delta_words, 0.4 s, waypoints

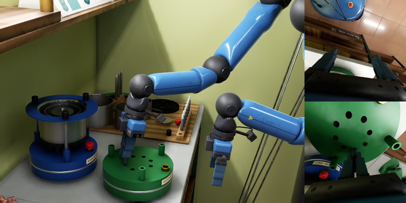R -56 598 1085, -19 98 -9, 43 0 -90, 12. L 226 618 1021, -6 100 0, -8 0 -100, 94. Base. Camera 719, 2 36 93, 100 -5 0

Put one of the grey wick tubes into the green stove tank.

R down 9 tipaway 0 close 11 L right 0 B500500500
